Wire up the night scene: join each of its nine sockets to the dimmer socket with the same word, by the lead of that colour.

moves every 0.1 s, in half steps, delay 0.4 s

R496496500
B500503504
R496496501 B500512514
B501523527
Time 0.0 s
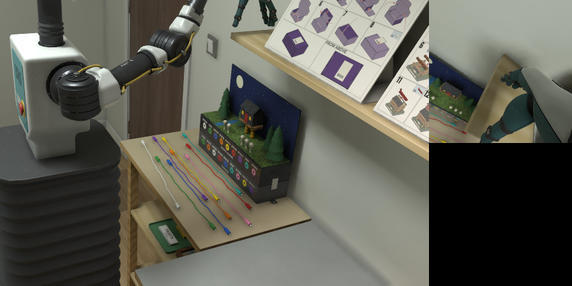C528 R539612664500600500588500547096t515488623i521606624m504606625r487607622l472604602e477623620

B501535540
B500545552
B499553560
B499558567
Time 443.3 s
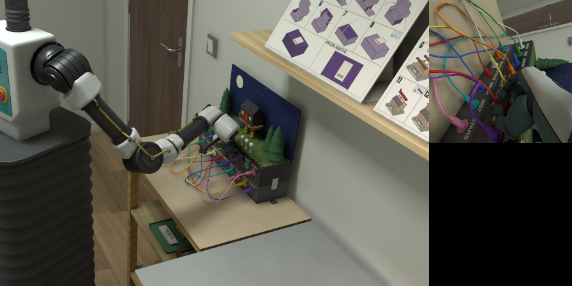C528 R534740678548584526452500588002t518533608i519555608m507545562r490543556l478542551e462702598

Rt500497499i499508500m500498507r500497504l501498505
Rt499501499i499504500m500499508r500498506l500499504
R497496497500502500500t499502499m500500506l500499503
R495490498505508502500i499501500m500500505l500500502
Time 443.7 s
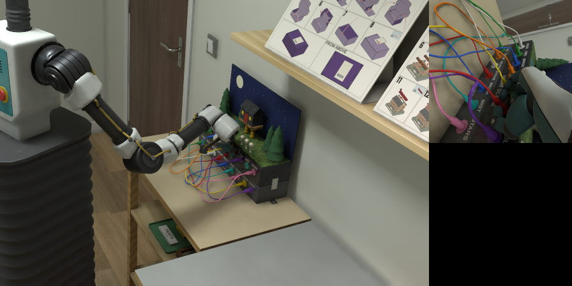C528 R534740678547584526452500588009t518528608i519559608m507545562r490543556l478541551e462702598

R492482497510518505500r500500502
R492480497519538510500r500500502l501500502
R492482495527554515500r500500502
R492484497532564517500r500500502l500500502
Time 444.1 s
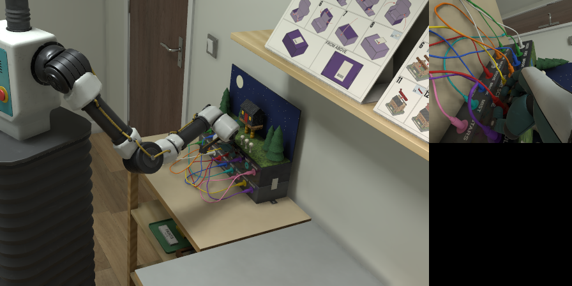C528 R534739678547584525453500588011t517528607i518565608m507544572r490540562l478540556e462702598

R492486497532566517500l500500502
R495488498532568517500r500500501
R495490498534568517500
R495490498534568517500
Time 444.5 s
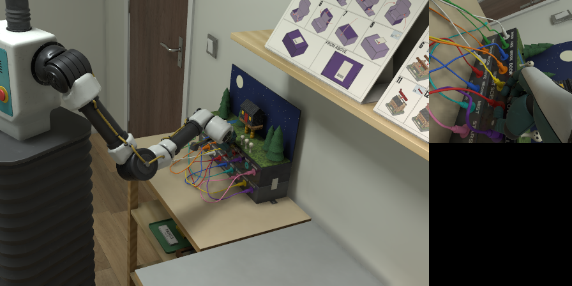C528 R533737677548585524480484597011t517529606i517566608m507543574r490540565l479539558e458705592

R493490498532566517500
R495490498532566517500
R495492498532568517500
R495492498532568517500
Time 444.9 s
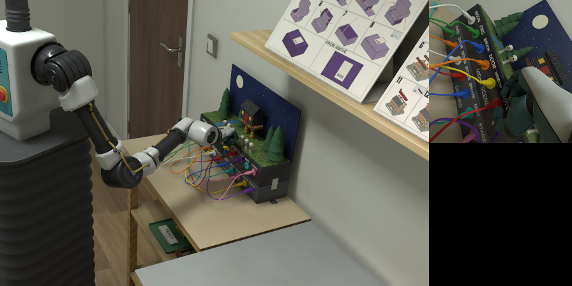C528 R532735676548585522526463589011t517529606i517566608m507543574r490540566l478539560e447711591

R495492498532568517500
R495492498532568517500
R495490498532568517500
R495488498532568517500
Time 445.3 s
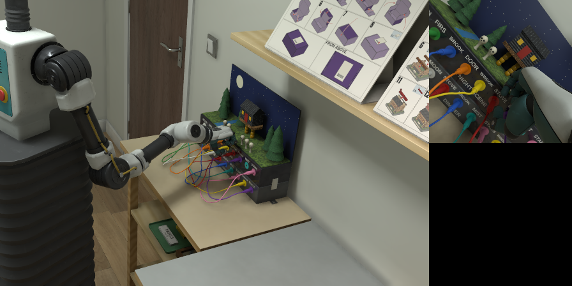C528 R531733676547586520565451558011t517529606i517566608m507543574r490540566l478539560e437715597

R496488500532568517500
R494490500532566517500
R493490498532566517500
R493492498532566517500
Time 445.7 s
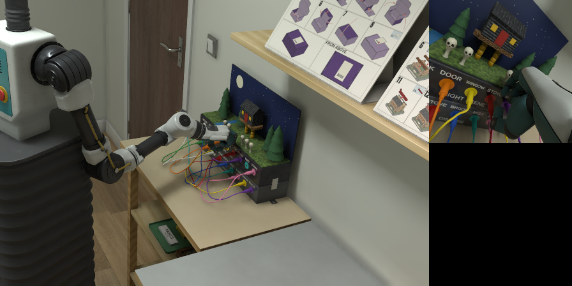C528 R531732675545588518588453511011t517529606i517566608m507543574r490540566l478539560e432716607

R495492498533568519500
R496498500533566519500
R498502501531564518500
R496506501527558515500
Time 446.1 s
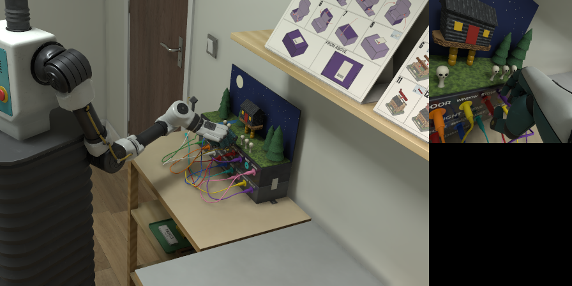C528 R530731675543589518586466462011t517529606i517566608m507543574r490540566l478539560e431714618

R497506499522548513500
R497508497514530509500
R499508496508518505500
R499506498
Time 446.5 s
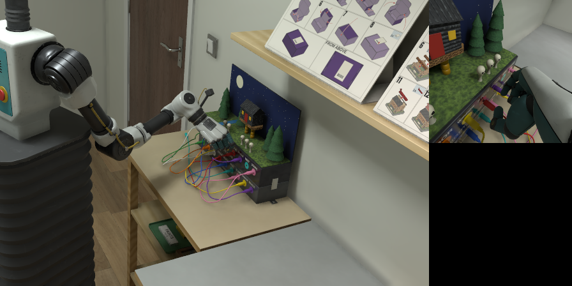C528 R529732675540589520563489423011t517529606i517566608m507543574r490540566l478539560e436708629

hold
R497498499500500500500
R497496499
hold
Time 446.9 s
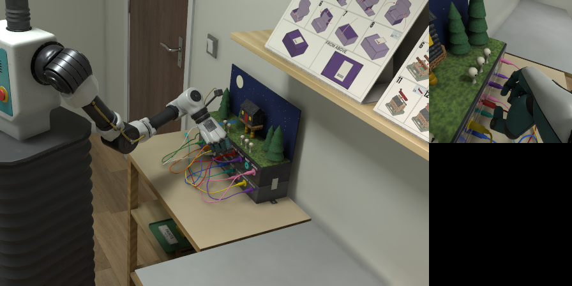C528 R529734675539590520546500411011t517529606i517566608m507543574r490540566l478539560e440704634

hold
R509516507501500497500
R520534514502500495500
R520538512
R508526505
R500514500502500499500
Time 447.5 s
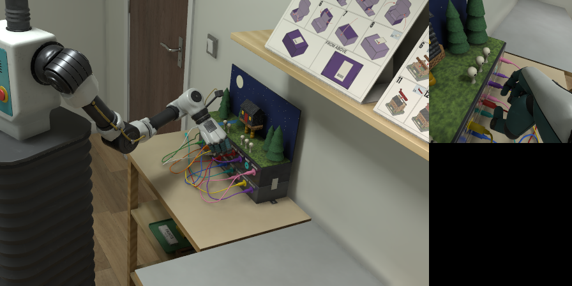C528 R530734675540590520546500411011t517529606i517566608m507543574r490540566l478539560e440704634

hold
Rt500503501i501495500
hold
Rt499503500i500495500
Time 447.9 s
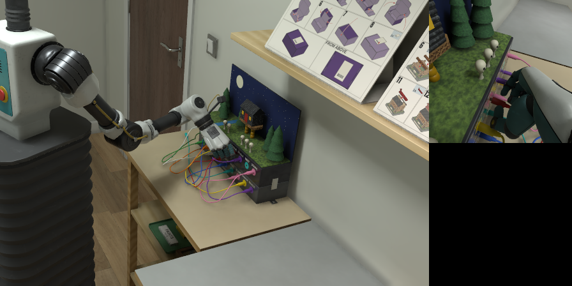C528 R533740676542588521546500411009t517530606i517565608m507543574r490540566l478539560e442703635

Ri500495500
Rt500496500i501495500
Rt500497500i500499499
Rt501509495i502490493m500500499r500500499l501500499
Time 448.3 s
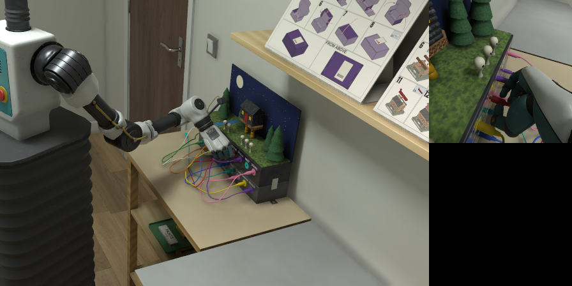C528 R533742676541588522546501411003t518534606i518561608m507543574r490540566l478539560e442703635

Rt502521488i504481486m500500497r500500497l501500497
Rt504527481i506476481
Rt504525483m500500497r500500497l501500497
Rt504526482i506475481m500500497r500500497
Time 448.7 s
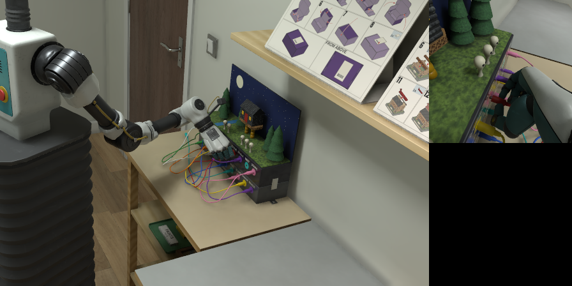C528 R533742676541589522546500411002t518533606i518558608m507543574r490540566l478539560e442703635

Rm500500497r500500497l500500498
Rt503526481i506474480m500500497r500500497l500500498
hold
Rm500500497r500501497l500501498
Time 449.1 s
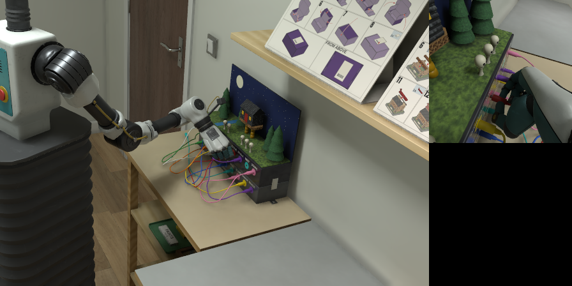C528 R533742677541589521546500411000t518537605i519557607m507543570r490540562l479540556e442703635

hold
R497494499t504525480i506474479m500500497l500501498
hold
Rm500501498r499501499l500501499
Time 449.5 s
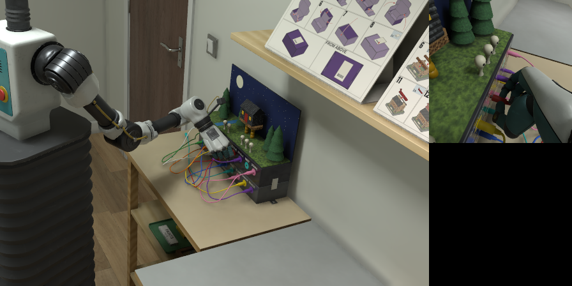C528 R533742677541589521546500411000t518537605i519557607m507543567r490540559l479540554e442703635

hold
hold
R497494499499504503500m500501500r500502499
R498492501497508503500
R501492502497506503500
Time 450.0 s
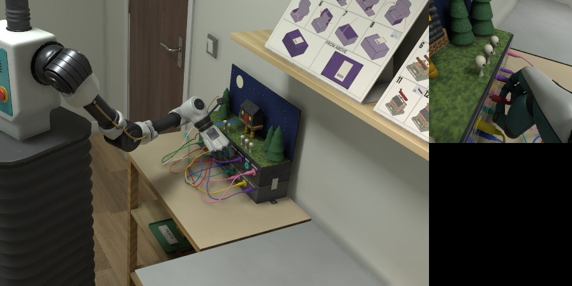C528 R533742676541589521546500411000t518538605i519557607m507544563r490541557l478541551e442703635

R503492503
R506492504
R507492508
R511492511
R511492513
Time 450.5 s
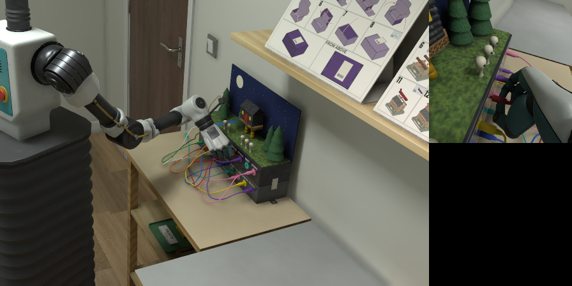C528 R533742677540590519543500410000t517538605i519557607m507545563r490543556l478542551e443701637

R513492510
R509494507
hold
hold
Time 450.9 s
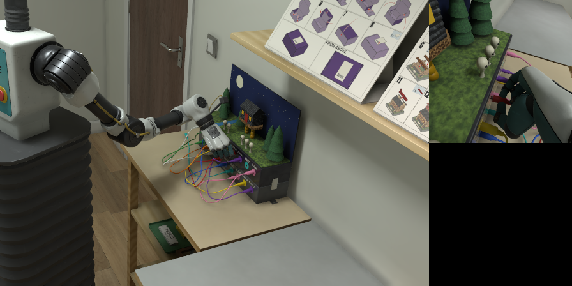C528 R533742677540590518542500409000t516538605i519557607m507545563r490543556l478542551e444700638

R501494504
R496496500500500500500t505520487i505479486
R495496498t502507496i502492496
Rt500499500i500501500
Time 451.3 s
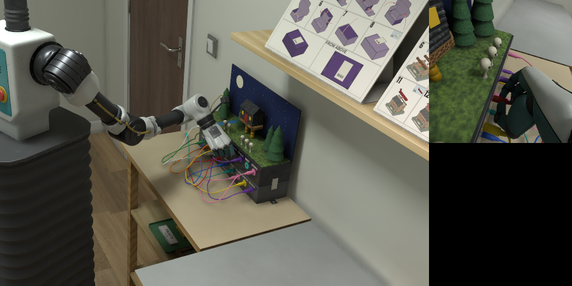C528 R534741677540590518542500409000t516538605i518557607m507545563r490543556l478542551e445699638

Rt499497500i499503500
Rt499496501i499505500
Rt500495500i499505500m500499505r500498503l500499501
Rt501495500m500498507r500497504l501498505
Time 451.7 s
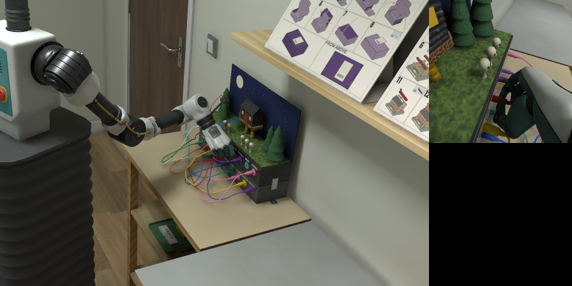C528 R534741677540590518542500409000t517537606i519557607m507545563r490543556l478542551e444700638

R496498501t502495501i500501500m500498508r500499505l500499504
R494496502t502495501m500500506r500499503l500499502
R489482500t502494502r500500502l500500502
R480464497500498500500t501492502i499503501m499500502r500500502
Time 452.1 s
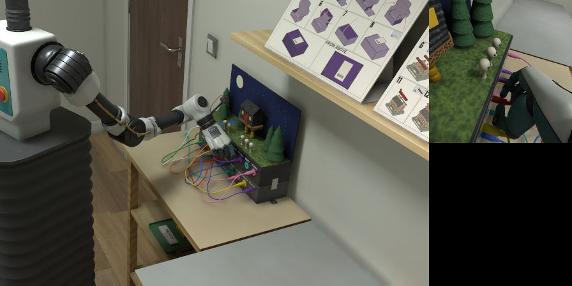C528 R534741677540590518542500409005t516534606i518562608m507545564r490543557l478541551e444700638

R464446495500484500500t500493501r500500502
R450438492500466500500t500499500i500502500m500500501r500500502l500500502
R441448493500452500500t499503500r500500502
R441462497500448500500r500500502
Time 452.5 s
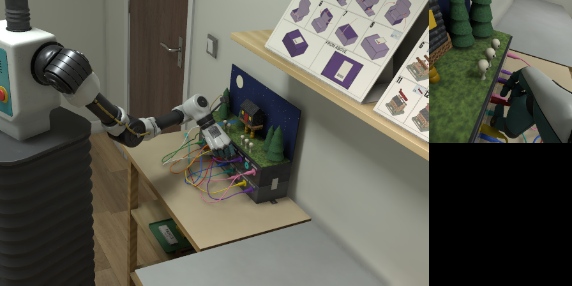C528 R534740677540590518542500409008t518531606i518563608m507544573r490540561l478540556e444700637

R447474501499454498500r500500502l501500501
R452480504499462498500
R461484504500472500500
R472488504500480500500l500499501
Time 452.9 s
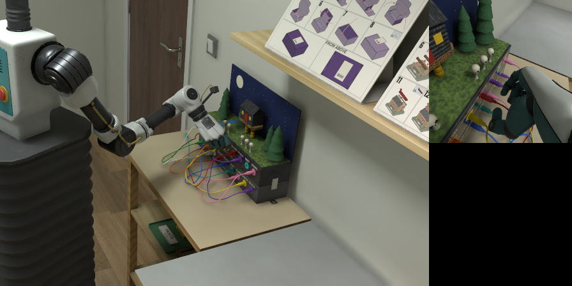C528 R525730676535590526559500419013t518526607i518566608m506543574r490541564l478540558e436707631

R482492503
hold
hold
hold
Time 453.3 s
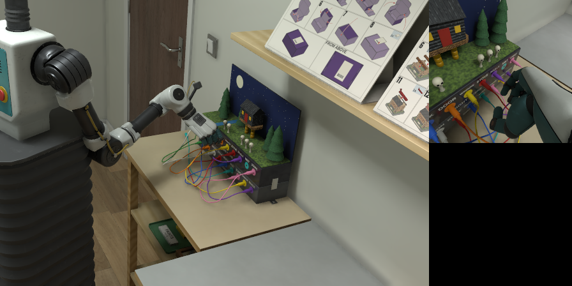C528 R516726677527590534579499438011t517528607i518566608m506544574r490541566l479540559e427713625

hold
hold
R498498501
hold
hold
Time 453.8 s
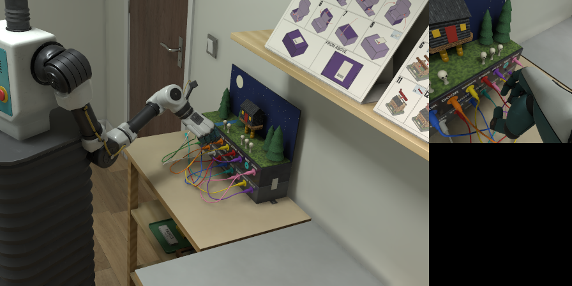C528 R514726677526590535581500442011t517528607i518566608m506544574r490541566l478539560e425713625

R496496501
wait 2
B501502499
B505509498
B510519496
B515530494
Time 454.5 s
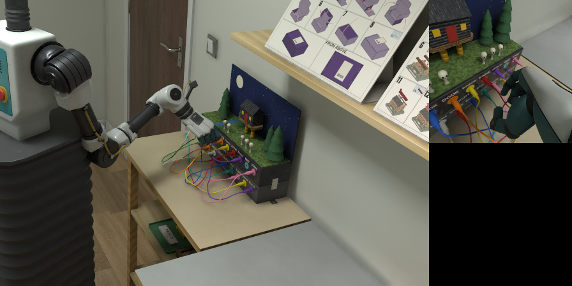C528 R514726677526590535581499442011t517528607i518566608m506544574r490541566l478539560e425713625

B520539492
R497498508 B524546490
B527551489
B529556488
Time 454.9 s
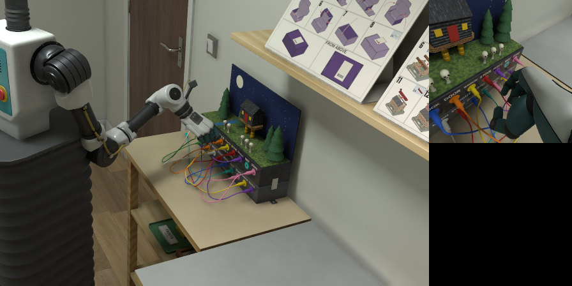C528 R513726679526590535581500441011t517528607i518566608m506544574r490541566l478539560e423713629

B531559487
B532560487
B531558488
B529556488
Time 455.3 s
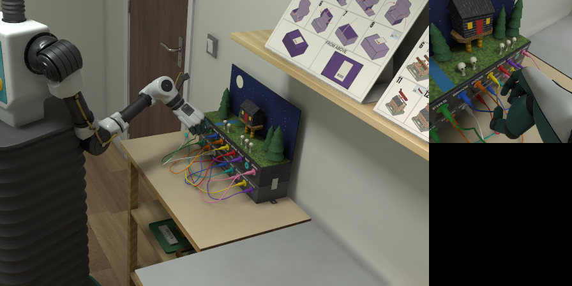C528 R504726696527590534579499439011t517528607i518566608m506544574r490541566l478539560e414713647

B526551489
B523545490
B520537492
B515528494
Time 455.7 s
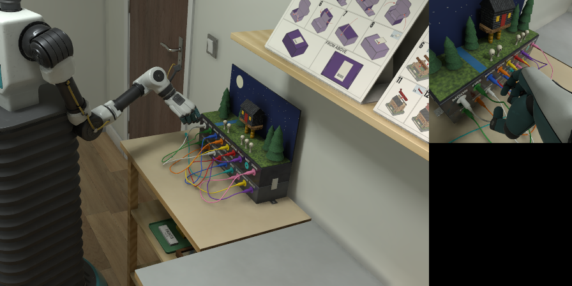C528 R496726717528590533577499436011t517528607i518566608m506544574r490541566l478539560e404713671

B510519496
B504509498
hold
hold
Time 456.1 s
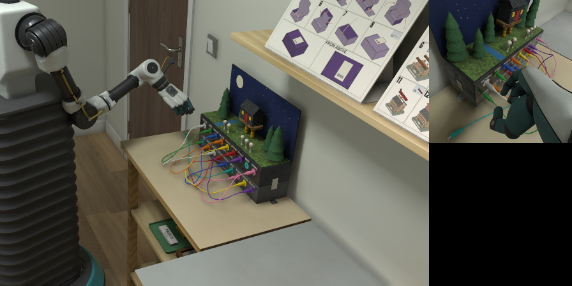C528 R489726734529590532575499434011t517528607i518566608m506544574r490541566l478539560e396713690

hold
hold
hold
hold
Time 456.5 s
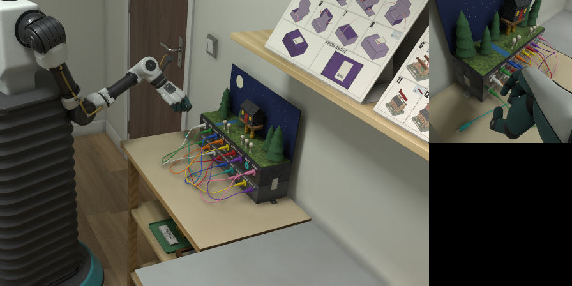C528 R487726738530590532574499433011t517528607i518566608m506544574r490541566l478539560e394713695

hold
hold
R503518507500496500500
R506540517500488500500
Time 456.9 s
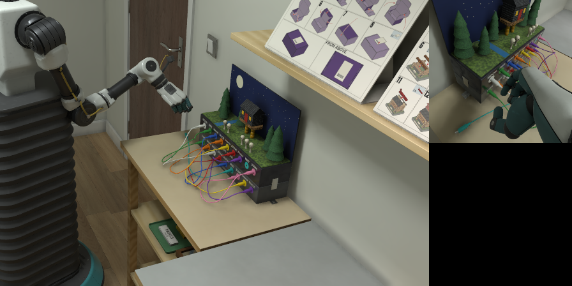C528 R488726737529590532574500433011t517528607i518566608m506544574r490541566l478539560e394713695

R512560525500466500500
R515564527500444500500
R515562527502430499500
R514558525502426499500
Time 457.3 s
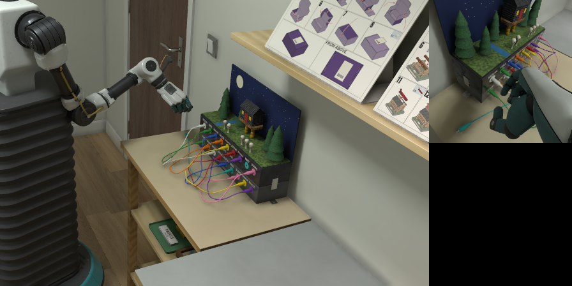C528 R488727738529590532575500434011t517528607i518566608m506544574r490541566l478539560e394713695

R512556525502424499500
R510556526502426499500
R507552529502436499500
R505548530502448499500
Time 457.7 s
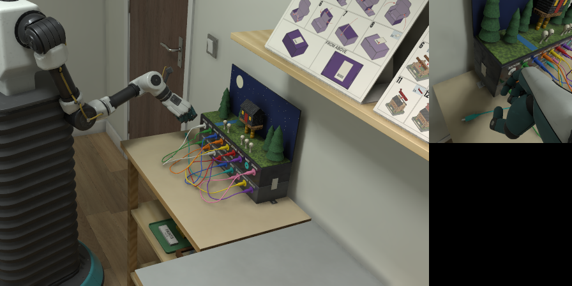C528 R491740743517590540592500461011t517528607i518566608m506544574r490541566l478539560e396715687

R497540527500470500500
R495530521499486498500
R493514516
hold
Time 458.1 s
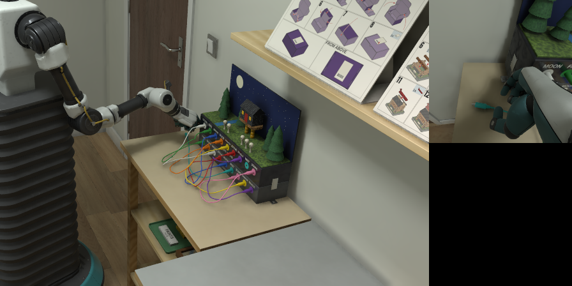C528 R492752748496590544600500508011t517528607i518566608m506544574r490541566l478539560e403714680

hold
hold
hold
hold
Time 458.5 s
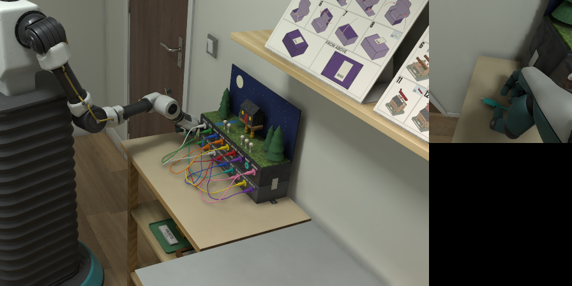C528 R492759753490590543597500522011t517528607i518566608m506544574r490541566l478539560e406713682

R500508511
R502520521
R502530523
R501532515
R500528506
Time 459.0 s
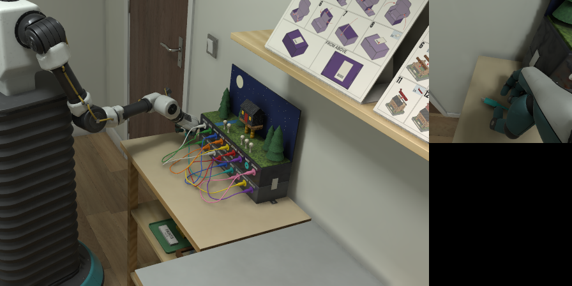C528 R492759753491590543598500522011t517528607i518566608m506544574r490541566l478539560e406713682

R498518501
R497508499
hold
hold
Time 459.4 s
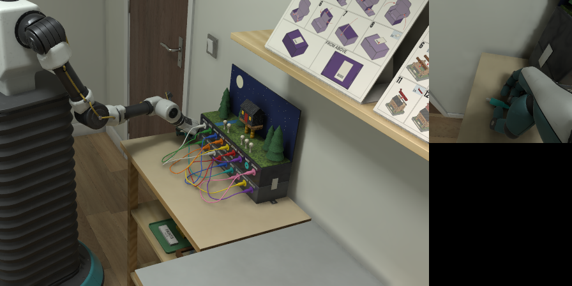C528 R493765757490590543598500522011t517528607i518566608m506544574r490541566l478539560e407712686

Rt500505500i500495500
hold
Ri501495500
Ri501495500
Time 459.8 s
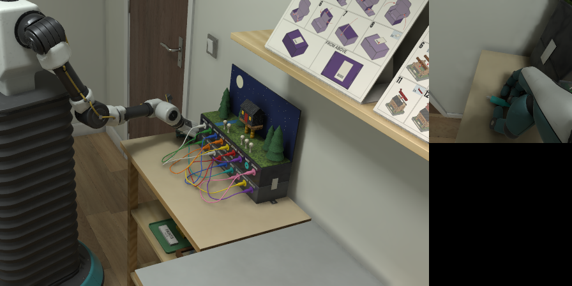C528 R493767757491590543598500522011t518528606i518566608m506544574r490541566l478539560e407711687

Ri500495500
Rt499502500i500495500
Ri500499500
Rt500503498i501497498m500500499r500500499l501500499
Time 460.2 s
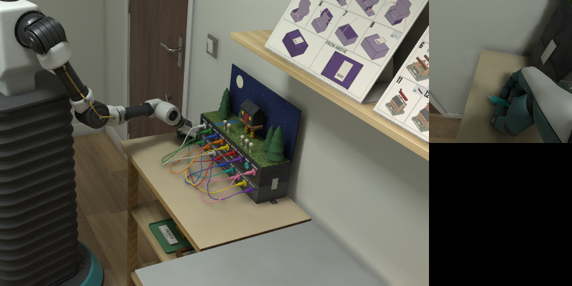C528 R493767757491590543598500522004t518533606i518561608m507544574r490541566l478539560e407711687

Rt501507496i502493495m500500497r500500497l501500497
Rt501510494i502489493
Rt501506497i501494497m500500497r500500497l501500497
Rt500502499i500497499m500500497r500500497l501501497
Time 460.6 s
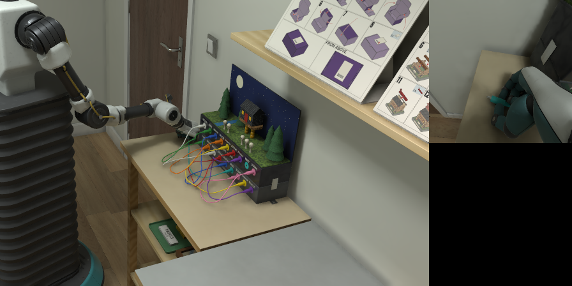C528 R493767757491590543598500522002t518534607i518557608m507544574r490541566l478539560e407711687

Rm500500497
Rm500500497r500500497l500500498
Rm500500497l500500498
Rm500500497r500501497l500500498
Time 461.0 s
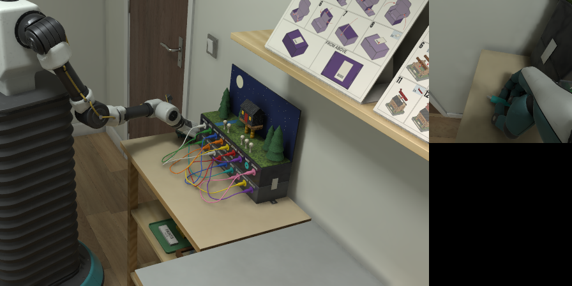C528 R493767757491590543598500522000t518535605i519556607m507544570r490540562l479539556e407711687

R492488497
R484468491t500504498i501495498m500500497r500501498l500501499
R463456476t500502499i501496498m500501498l500501499
R434460452t500504499i501494498m500501498r499501499
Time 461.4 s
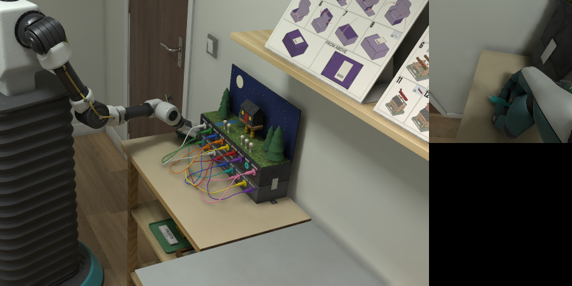C528 R493767757491590543598500522000t518535606i519556607m507544566r490540559l479540553e407711687

R411474429t500505498r499501499l500501499
R403486415t500506497i501493497
R410492406t501508496i502492495r500501499
R420494398501500502500t501509496i502491495
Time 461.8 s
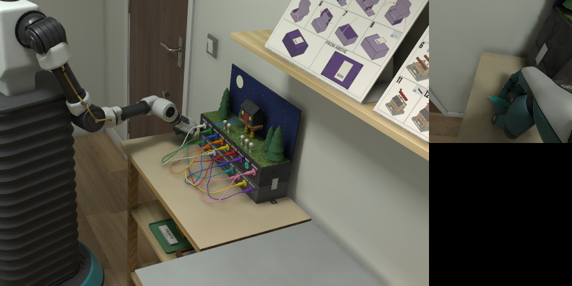C528 R489762754491590543598500522001t518535606i519556607m507544563r490541557l479540552e404713684

R432494391501510502500t502510495i502490494
R443492387499530503500t501511494i501489494
R457490388498548501500
R470488394498558501500
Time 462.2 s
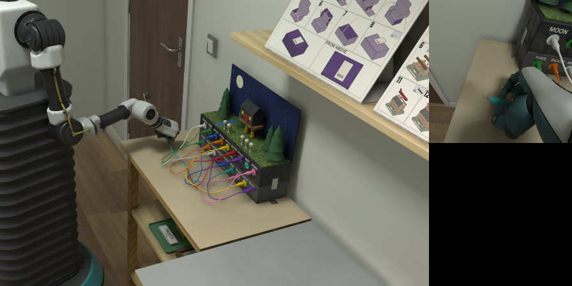C528 R471759737491590543598499522001t518534606i519556608m507545563r490542556l478541551e388719666

R483486401498564501500t503512494
R497484409496566501500
R509482413496566501500
R521480417496566501500
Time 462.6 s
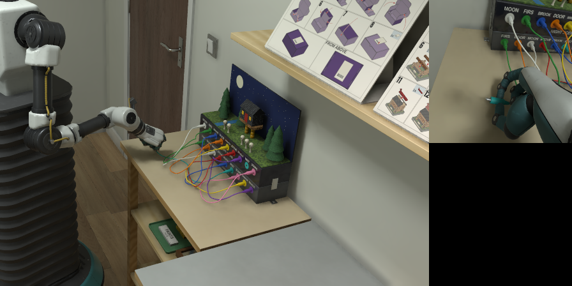C528 R461758714500590543600500499000t517535606i523554608m507545563r490543556l478541551e375717645

R531474419496566501500
R541470422496566501500
R552462429496566501500
R568454431496566501500t504512493i497490493
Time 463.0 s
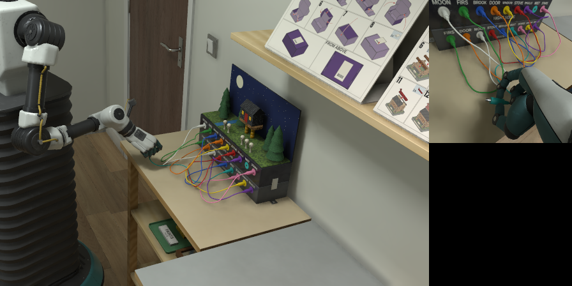C528 R460755696517591538590501457000t517535606i524554608m507545563r490543556l478541551e368713636

R581444439496554501500
R594438444496534501500
R602438448
R607444450t505510494
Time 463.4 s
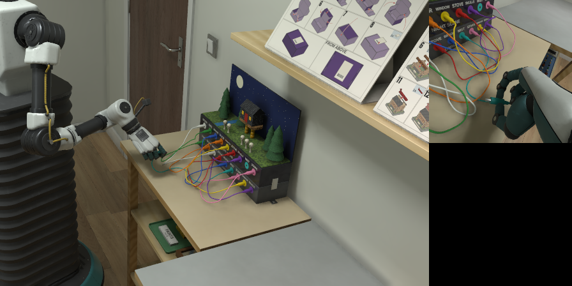C528 R469749680531591526563501422000t517535606i524554608m507545563r490543556l478541551e377712632

R610454451498502501500t505509495i496492495
R613464454t504508496i496493496
R618474455t503509495i498492495
R618484456t501510495
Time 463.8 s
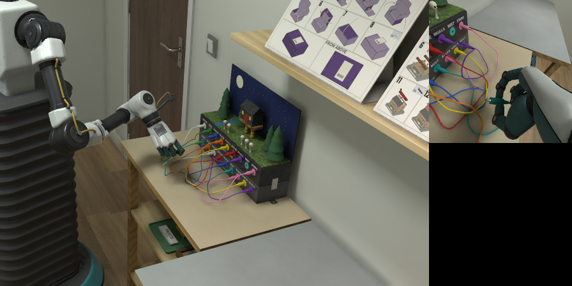C528 R488738667535592519546500411000t517535606i524554608m507545563r490543556l478541551e402703624

R620494460t501511495i501491494
R619504465t501512494i500490493
R607520476499500498500
R585536493i500489492
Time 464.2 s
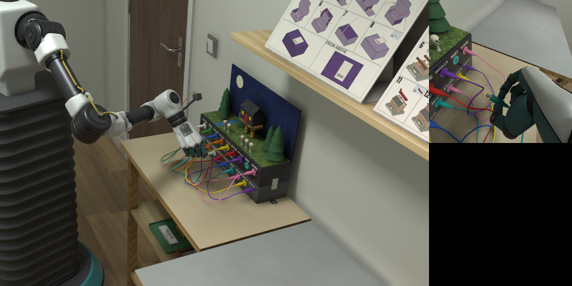C528 R510732657534592518545500411000t521534606i520555608m507545563r490543556l478541551e420686617

R556542511
R532536517i501490494
R515522516
R504510509t501509496i502492495
